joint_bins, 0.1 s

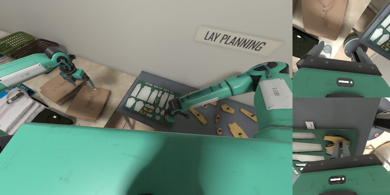R joints 81 31 -131 118 56 -56 -160, 379 -143 38, 1 0 -100, -99 16 -1, 11. L joints 69 77 -77 113 -97 85 -144, 486 439 249, 0 0 -100, 0 -100 0, 110. Torso joints 820. Base. Camera 123 6 746, 51 4 -86, 7 -100 0

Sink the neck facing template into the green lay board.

128 128 128 127 130 129 127 0 128 128 128 128 128 128 128 255 128 128 128 128
